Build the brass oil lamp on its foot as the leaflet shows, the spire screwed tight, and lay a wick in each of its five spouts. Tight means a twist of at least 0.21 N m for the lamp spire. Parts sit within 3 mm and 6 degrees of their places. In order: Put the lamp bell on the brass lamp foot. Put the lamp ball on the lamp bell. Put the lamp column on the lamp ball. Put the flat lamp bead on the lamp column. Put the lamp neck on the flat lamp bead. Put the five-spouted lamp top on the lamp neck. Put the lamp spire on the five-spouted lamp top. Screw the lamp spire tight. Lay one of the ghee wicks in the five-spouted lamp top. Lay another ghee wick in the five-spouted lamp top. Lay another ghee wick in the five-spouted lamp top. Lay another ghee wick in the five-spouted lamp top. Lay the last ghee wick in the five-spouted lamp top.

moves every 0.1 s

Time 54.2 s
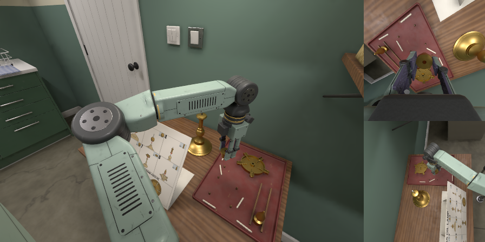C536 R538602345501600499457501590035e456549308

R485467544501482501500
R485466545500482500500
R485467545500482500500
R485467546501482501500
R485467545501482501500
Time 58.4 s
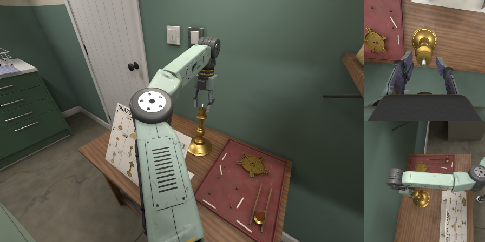C536 R521584395499600498413500550054e481546319

R503452498500498500500
R513456493500494500500
R523470487500489500478
R532494482500485500500
R535519480500483500500
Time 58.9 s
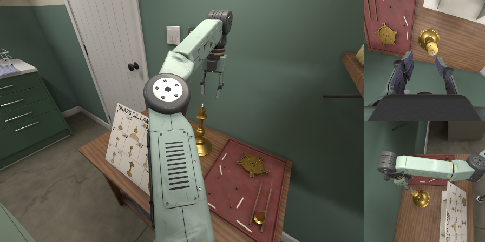C536 R530567390500600498407500537050e489538318

R535535480500483500500
R534538481500484500500
R534540481500484500500
R534539481500484499500
R534540481500484499500
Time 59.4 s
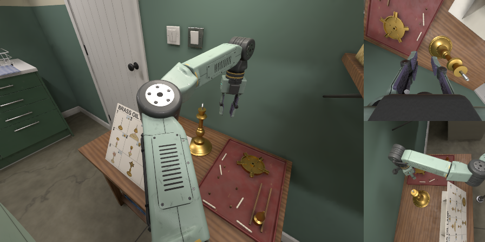C536 R548586380500600499400500508032e485542319

R534540481500483499500
R534539481500484500500
R532538481500484500500
R533538481501484499500
R534539481501484499500
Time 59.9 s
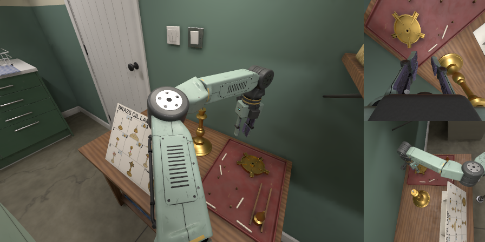C536 R565606370500600500402500479032e489547322

R534539481500484500500
R532537482500485500500
R529534483500486499500
R524528487501488499500
R516519491501492500500
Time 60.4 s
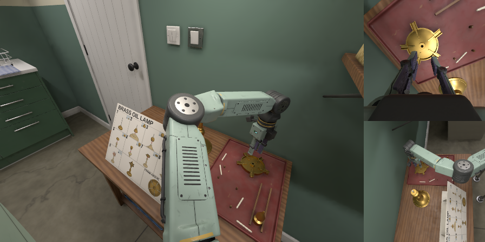C536 R581625361500600500411500455032e499553325

R510511494500496500500
R504504498500498500500
hold
hold
hold
hold
